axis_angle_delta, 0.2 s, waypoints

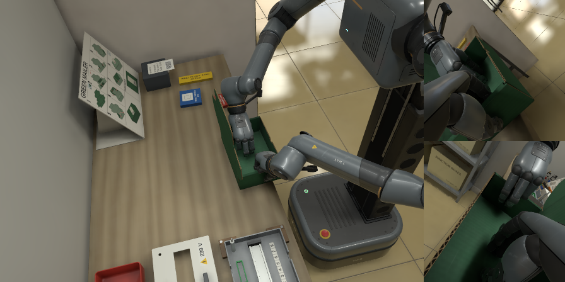R 451 -32 819, 0 1 -100, 5 100 1, 27, tips 17 25 123, 25 69 125, 6 69 125, -13 40 66. L 426 122 839, 20 1 -98, -4 100 0, 4, tips 16 -41 123, 25 -61 123, 6 -61 123, -14 -43 56. Base. Camera 607 727 1776, -3 -65 -76, -98 18 -12

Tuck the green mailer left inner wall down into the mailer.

right position: 0.2 -0.3 -0.5; rotation: 0.53 0.29 0.80 0.3; gripper: 2.4; thumb: 0.0 -0.1 0.0; index: 0.0 -0.3 -0.1; middle: 0.0 -0.1 0.0; ring: 0.0 0.0 0.0
left position: 0.1 -0.2 -0.3; rotation: 0.01 1.00 0.03 2.4; gripper: 0.0; thumb: 0.6 -3.4 -1.8; index: -0.1 1.2 -0.5; middle: 0.0 1.1 -0.6; ring: 0.0 0.0 0.1
base: 0.0 0.0 0.0
